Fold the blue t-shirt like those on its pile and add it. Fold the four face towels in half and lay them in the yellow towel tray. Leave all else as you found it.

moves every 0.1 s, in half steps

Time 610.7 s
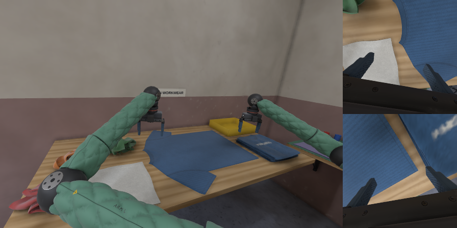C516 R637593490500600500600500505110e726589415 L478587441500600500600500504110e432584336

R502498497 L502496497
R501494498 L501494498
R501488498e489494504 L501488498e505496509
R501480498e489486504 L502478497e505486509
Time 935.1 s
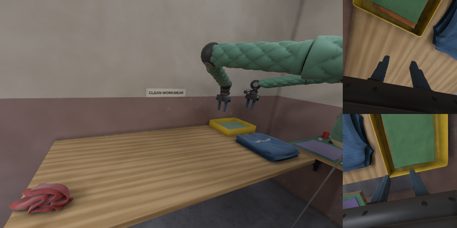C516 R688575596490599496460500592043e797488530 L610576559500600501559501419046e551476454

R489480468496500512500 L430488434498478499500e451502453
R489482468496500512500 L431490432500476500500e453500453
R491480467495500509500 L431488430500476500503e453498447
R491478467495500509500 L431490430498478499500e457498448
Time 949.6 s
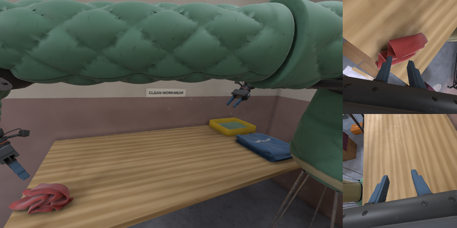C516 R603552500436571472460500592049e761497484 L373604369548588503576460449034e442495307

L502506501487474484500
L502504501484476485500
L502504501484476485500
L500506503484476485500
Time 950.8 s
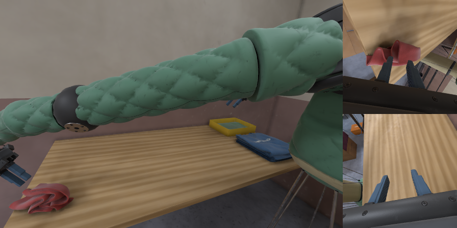C516 R603552500436571471460500592049e761497484 L370610371570571505571430500031e448525342

R502496497
hold
L515492497500500500503
L519494495
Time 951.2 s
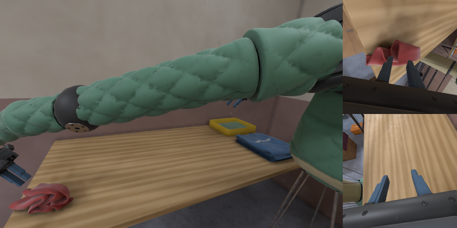C516 R603551500436571472460500592049e761497484 L371610371570571504571430500031e448526342

L528494494497500500507e483466451
L533494491
L535500492
L533504493500500500500
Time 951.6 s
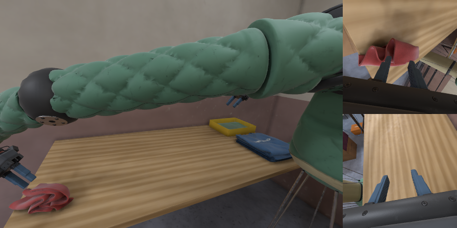C516 R603551500436571472460500592049e761497484 L376611370570571503571430501038e444515326

L531510499
L529516502
L526518500
L520514498
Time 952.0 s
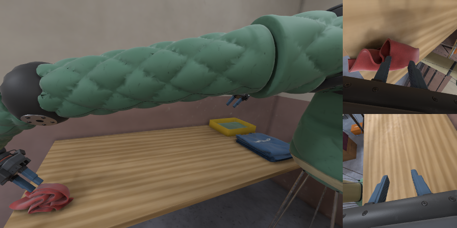C516 R603552500436571471460501592049e761497484 L382615370570571503571429501038e444513320

L514508498
L508502499
L506498499
hold
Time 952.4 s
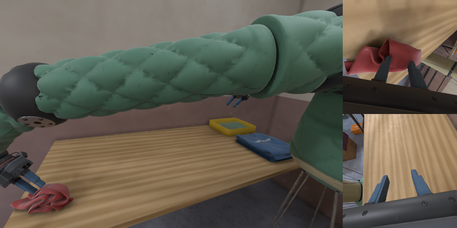C516 R603551500436571472460500592049e761497484 L383617370571571503571429501038e444514320

hold
L498496499
L496496499
L496496499
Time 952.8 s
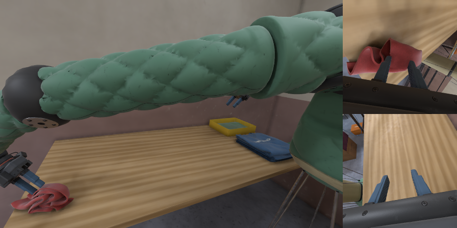C516 R603552500436571471460500592049e761497484 L382617370571571503571429501038e444515321

L495496496
L495496496
L494494498
L498494499
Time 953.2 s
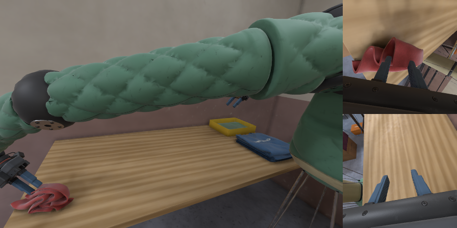C516 R603551500436571472460500592049e761497484 L380617370571571503571429501038e444517324

hold
hold
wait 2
L502494497
hold
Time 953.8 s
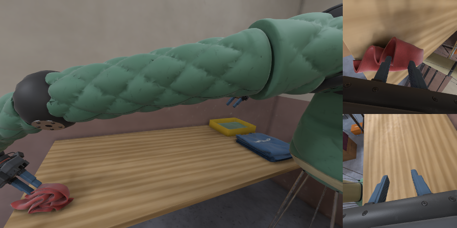C516 R603551500436571472460500592049e761497484 L380617370571571503571429501038e444517324

hold
hold
L508496499
L511498499
L511498499
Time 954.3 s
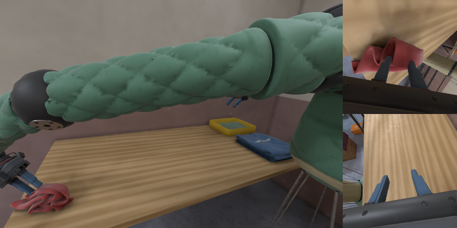C516 R603552500436571471460500592049e761497484 L381617370571571503571429501038e444517324

L510498497
L511498499
L511498499
hold
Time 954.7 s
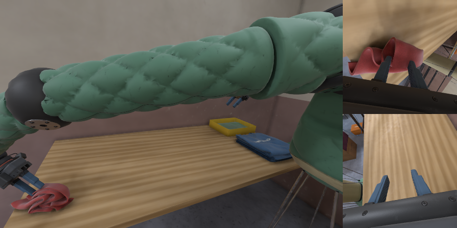C516 R603551500436571472460500592049e761497484 L382618370571571503571429501038e444516322

hold
hold
L504494498499500502493
hold
L504494498500500500493
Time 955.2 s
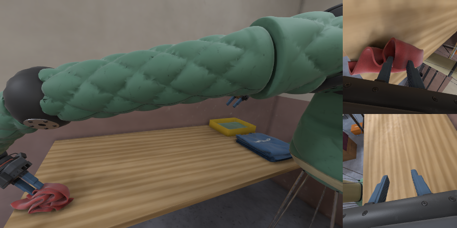C516 R603551500436571471460500592049e761497484 L382618370570571503571430501024e444515321

hold
L503496500500500500493
hold
L506494499500500500493
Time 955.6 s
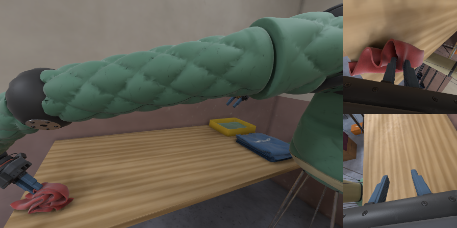C516 R603552500436571471460500592049e761497484 L382618370570571503571430501010e444516322

hold
L504494498500500500496
hold
L504496498500500500497
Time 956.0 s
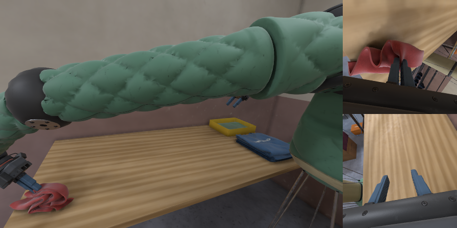C516 R603551500436571472460500592049e761497484 L382618370571571503571429501004e444516322

hold
hold
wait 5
L506478502503502505500
L508458503506506512500e492456475
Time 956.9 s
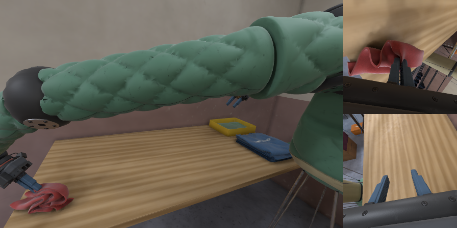C516 R603552500436571471460500592049e761497484 L382617370570572503572430500004e444514319

L510436503508512519500
L515424507513516523500
L515420507514518524500
L514424508514518524500
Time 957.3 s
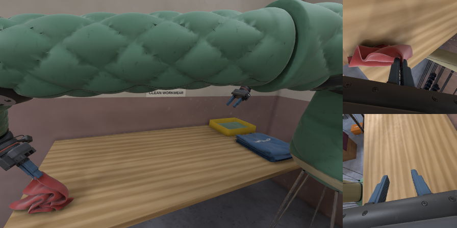C516 R603551500435571472460500592049e761497484 L384602371557582502581443486004e443498301

L514428511513520526500
L514430511511522524500
L514430511510524523500
L516430512510524523500
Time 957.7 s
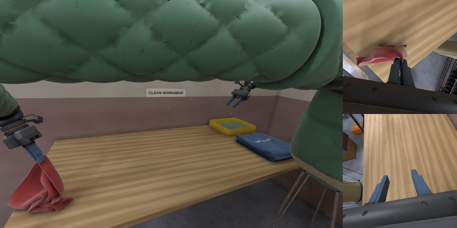C516 R603552500436571471460500592049e761497484 L387587374541591501587462468004e446491286

L518430512509522520500
L522428515508522519500
L523426516506524518500
L528424520505524519500
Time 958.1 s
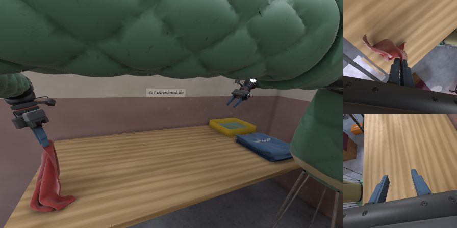C516 R603551500436571472460500592049e761497484 L391572377527596501584477451004e449488276

L531422522505522519500
L534420525505522519500
L536424526502522517500
L539422528502522517500
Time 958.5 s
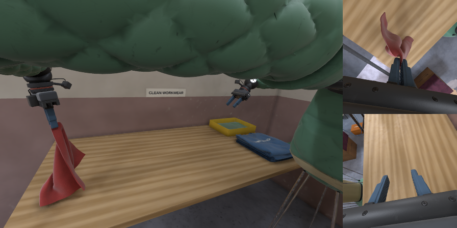C516 R603551500436571471460500592049e761497484 L398556383513599500577490437004e451487271

L542424531502520517500
L543428532500520513500
L545434533500520510500
L546440532501516508500
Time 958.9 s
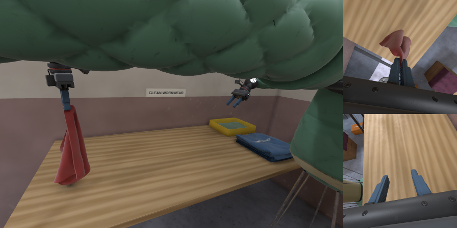C516 R603551500436571471460500592049e761497484 L407540390502600500567498426004e451486271

L548444533501514506500
L549452534500514500500
L554454538500512500500
L557454540500512500500
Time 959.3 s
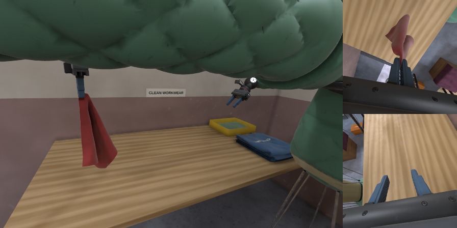C516 R603551500436571471460500592049e761497484 L417530398500600500559500419004e449485275

L560454543500512500500
L565458544500512500500
Re488504508 L565460544500510500500e484488552
L571460546501510498500
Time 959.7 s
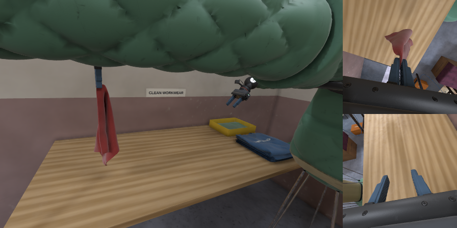C516 R603552500436571471460500592049e761497484 L430522408499600499552500415004e447484283

L575458550501510498500
L575464550500510500500
L574470549500508500500
L572474547500506500500
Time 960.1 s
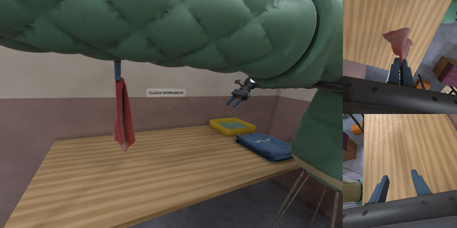C516 R603552500436571471460500592049e761497484 L446514419499600500547500411004e444482294

L571478546500506500500e489482565
L572482545501506498500e490482567
L575482544
L573488543500502500500
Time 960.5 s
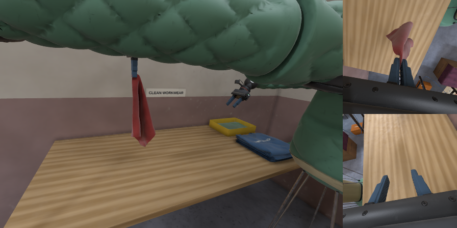C516 R603552500436571471460500592049e761497484 L461511429500600500544500410004e442479306

L573492543500504500500
L573492543
L573490543
L573492543500502500500
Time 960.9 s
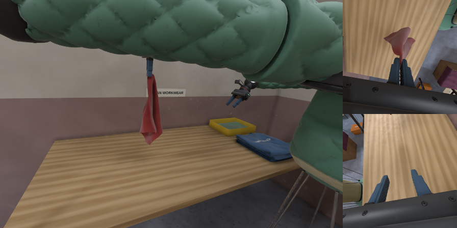C516 R603552500436571471460500592049e761497484 L477509439500600500542500409004e441477320

L574492541e502486581
L574492541500502500500e505484583
L576492543e506484582
L576494543501502498500
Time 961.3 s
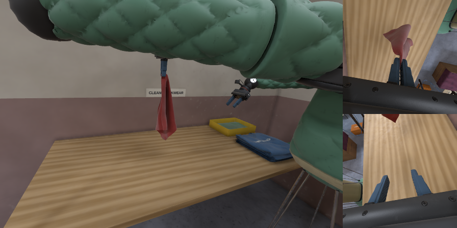C516 R603552500436571471460500592049e761497484 L493509449499600499541499409004e442473335

L574494541
L574496541
L574496541500502500500
L576496540e520488585
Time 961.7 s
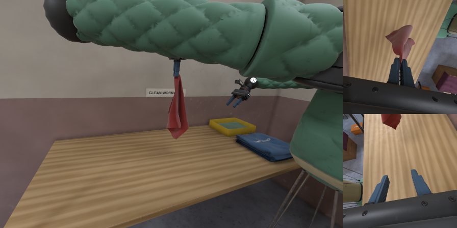C516 R603552500436571471460500592049e761497484 L510508459500600499540499409004e445472352

L560496530
L543496519
L522496507
hold
